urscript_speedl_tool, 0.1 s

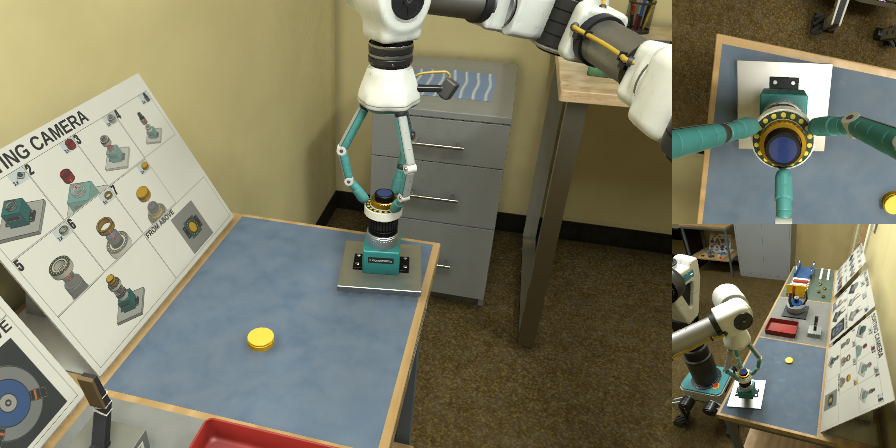R 71 443 799, 0 100 0, -57 0 -82, 47, tips 0 -30 200, 26 15 199, -26 15 199. Base. Camera 582, 0 52 85, 100 0 0

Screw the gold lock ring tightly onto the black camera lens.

speedl(in_tool([-0.002, 0.003, 0.000, -0.03, -0.06, -2.22]), a=5)
rq_move(186)
set_thumb([0.000, 0.000, 0.000])
set_index([0.000, 0.000, 0.000])
set_middle([0.000, 0.000, 0.000])
set_base([0.000, 0.000, 0.00])
